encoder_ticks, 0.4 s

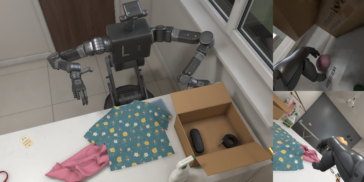R joints -28 65 55 138 -128 49 -153, 427 -393 190, 63 -4 -77, 77 11 63, 50, tips 15 14 124, 24 79 125, 6 79 125, -10 40 66, -22 40 59. L joints 114 50 -132 113 37 -106 111, 486 429 41, 2 59 -81, -59 -64 -49, 71, tips 15 -4 124, 24 -90 125, 6 -90 125, -10 -41 62, -22 -39 57. Torso joints 230. Camera 1321 -344 1401, -58 18 -80, 29 96 0
1733,2791,2673,3616,597,2610,307,50,15,14,124,24,79,125,6,79,125,-10,40,66,-22,40,59,3350,2622,543,3333,2470,837,3309,71,15,-4,124,24,-90,125,6,-90,125,-10,-41,62,-22,-39,57,230

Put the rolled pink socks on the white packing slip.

1733,2790,2673,3616,597,2610,307,50,15,14,124,24,80,125,6,79,125,-10,40,66,-21,40,59,3371,2632,553,3362,2481,813,3298,68,15,-5,124,24,-88,125,6,-88,125,-10,-40,66,-21,-39,59,230
